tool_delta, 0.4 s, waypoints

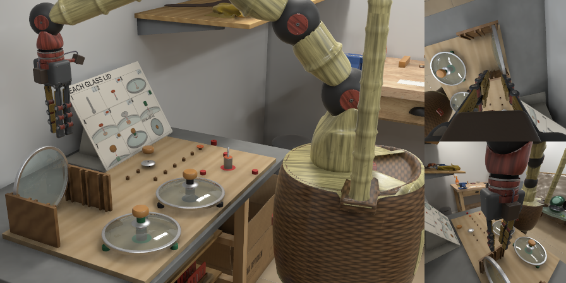R -398 509 1394, 2 100 0, -77 1 64, 30. Base. Camera 772, 0 37 93, 100 -1 0

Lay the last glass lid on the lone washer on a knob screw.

R556517511499501477500 B500500500
